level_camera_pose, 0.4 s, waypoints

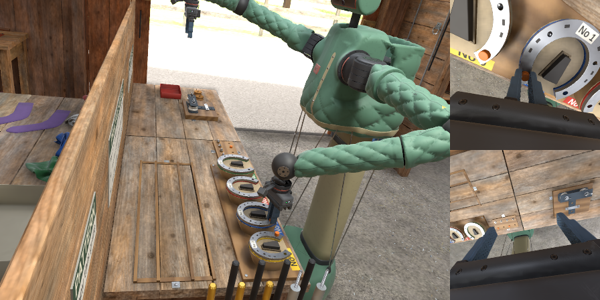R -134 293 1807, 0 100 0, -20 0 98, 110. L 274 732 1000, 0 100 0, -43 0 90, 13. Base. Camera 1664, 7 44 89, 99 -15 0
R466573702500600500480500598110 L569683500500600500457500590013 B500500500

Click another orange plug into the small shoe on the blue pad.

L569683500500600500457500590023
